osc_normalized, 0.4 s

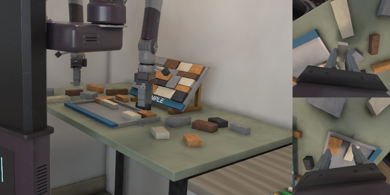R 350 -145 80, -1 0 -100, -97 -25 1, 65. L 386 280 94, 0 0 -100, 76 64 0, 28. Base. Camera -817 -956 413, 80 55 -22, 58 -82 5

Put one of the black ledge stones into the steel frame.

[0.270, -0.423, -0.002, 0.003, -0.001, -0.272, -0.39, -0.087, -0.301, -0.023, 0.001, 0.002, -0.712, 0.63, 0.000, 0.001, -0.001]
